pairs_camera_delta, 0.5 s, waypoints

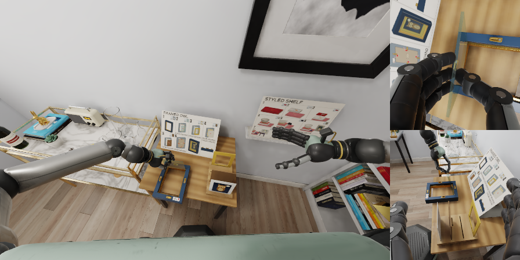R 315 67 494, -90 2 44, 27 -77 58, 126, tips 0 -75 145, 23 74 147, 0 74 147, -23 74 147. L -146 175 745, 47 32 82, -6 94 -33, 0, tips 0 8 144, 23 -8 147, 0 -7 147, -23 -7 146. Base. Camera 843, 0 -66 -75

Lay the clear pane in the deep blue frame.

R: position x=+1 y=+0 z=+0 | L: position x=+0 y=-5 z=+5 rotation rx=-0.1 ry=+2.3 rz=+2.6 grip=+5 thumb thumb_x=+0 thumb_y=+5 thumb_z=+0 index index_x=+0 index_y=-4 index_z=+1 middle middle_x=+0 middle_y=-5 middle_z=+1 ring ring_x=+0 ring_y=-5 ring_z=+0 | base forward=+1 left=+0 turn_left=+0.0
